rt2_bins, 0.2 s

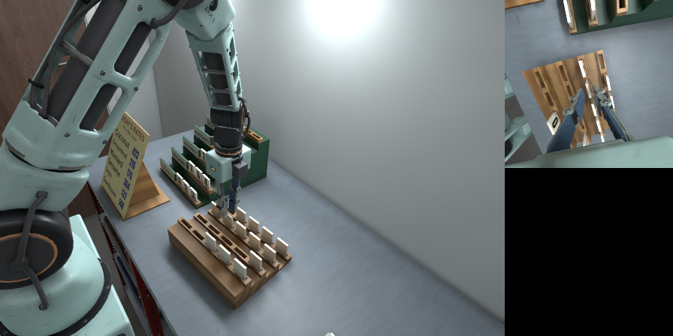R 423 121 949, -1 0 -100, 99 11 -1, 22. Base. Camera 84 -370 1511, 52 62 -58, 78 -62 5

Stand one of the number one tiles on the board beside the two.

0 128 128 113 128 128 128 214 128 128 128
